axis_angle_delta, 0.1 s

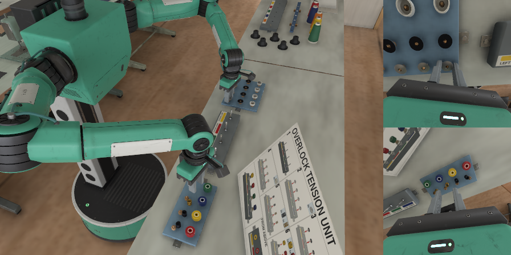R 625 -319 160, 0 -1 -100, -24 -97 1, 27. L 559 258 27, -1 0 -100, -23 -97 1, 25. Base. Camera 799 -753 848, -28 66 -70, 93 37 -2

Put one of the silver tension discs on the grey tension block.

left position: 0.2 -0.3 3.1; rotation: -0.34 -0.94 0.06 0.1; gripper: 1.9
base: 0.0 0.0 0.0
